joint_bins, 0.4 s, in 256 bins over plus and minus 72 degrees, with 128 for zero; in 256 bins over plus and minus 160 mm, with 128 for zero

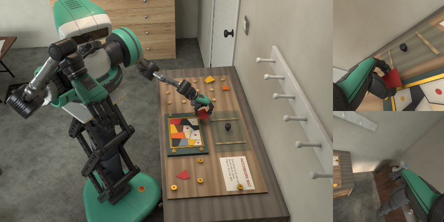R joints 124 44 -71 66 -99 104 -160, 507 -305 640, 0 0 -100, 100 0 0, 96, tips 15 -12 123, 21 106 124, 4 106 125, -13 107 122, -28 104 102. L joints -11 33 4 122 -1 -93 65, 376 399 83, -1 1 -100, -55 -83 -1, 48, tips 15 -14 125, 23 -78 126, 6 -78 125, -10 -40 64, -22 -40 57. Torso joints 389. Base. Camera 1184 -723 1319, -52 54 -66, 74 67 -4

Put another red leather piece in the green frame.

128 128 128 128 128 128 128 255 128 128 128 128 128 128 128 128 128 128 128 128 128 128 128 144 120 102 125 120 126 124 89 128 128 128 128 128 128 128 128 128 128 128 128 128 128 128 128 128 128 128
